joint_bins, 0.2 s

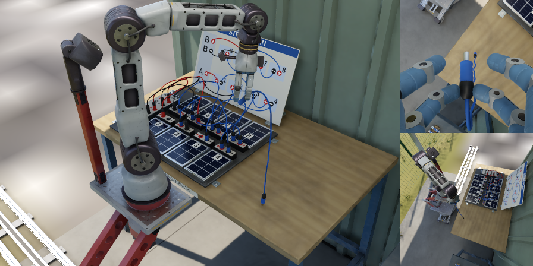R joints 30 -3 104 -2 88 -69, 529 -182 522, -14 4 -99, 76 64 -8, 43, tips 18 -29 147, 18 30 147, -18 14 144, -18 -14 145. Torso joints 513. Camera -415 -1007 1267, 55 60 -58, 71 -70 -6

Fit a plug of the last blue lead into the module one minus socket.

120 123 130 133 128 134 87 128 128 128 128 128 128 128 128 128 128 128 128 128
